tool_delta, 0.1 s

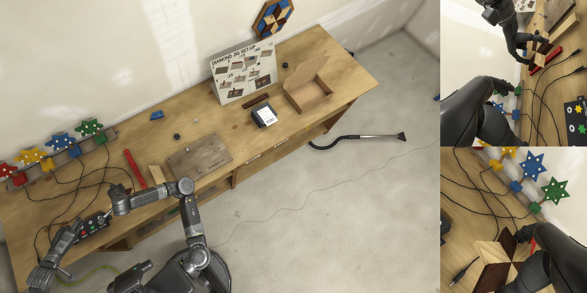R -535 1249 231, -2 100 3, -70 -4 71, 84, tips 15 -3 125, 23 95 126, 7 98 126, -10 42 56, -22 41 51. L -690 1168 62, -33 83 45, -51 25 -82, 96, tips 15 12 123, 24 -105 124, 6 -106 125, -10 -40 66, -22 -39 60. Base. Camera 1409, -2 93 37, 100 3 0

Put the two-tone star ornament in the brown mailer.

R502481499501501504485t500521501i500489501m499489500r500500500l500500500 L495499500504498509500t500500500i500500500m500500500r500500500l501500501
